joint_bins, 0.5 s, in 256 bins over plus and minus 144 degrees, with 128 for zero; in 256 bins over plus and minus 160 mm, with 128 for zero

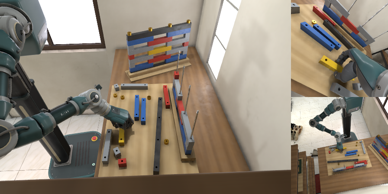R joints -2 68 -40 125 9 -56 72, 383 -254 47, 0 0 -100, 99 -10 0, 33, tips 15 23 124, 24 71 125, 6 71 126, -10 40 66, -21 39 60. Torso joints 769. Base. Camera 417 -797 743, 11 71 -70, 99 -17 -2

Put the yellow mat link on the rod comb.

128 127 128 126 127 129 128 48 128 133 128 128 123 128 128 121 128 128 128 128 128 128 128 128 128 128 128
